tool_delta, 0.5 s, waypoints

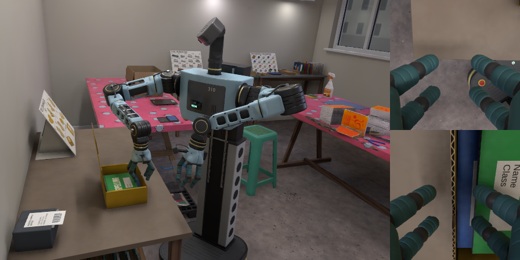R -195 669 1221, 0 100 0, -93 0 -37, 34, tips 19 -25 131, 19 25 131, -19 25 131, -19 -25 131. L 1 569 1026, -24 97 -10, -37 0 93, 30, tips 19 23 131, 19 -23 131, -19 -24 131, -19 23 131. Base. Camera 729, 2 34 94, 100 -6 0

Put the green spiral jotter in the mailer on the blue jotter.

R500500500500500500483t500509500i500491500m500491500r500509500 L500500500500500500501i500501500m500500500r500500500 B500500500
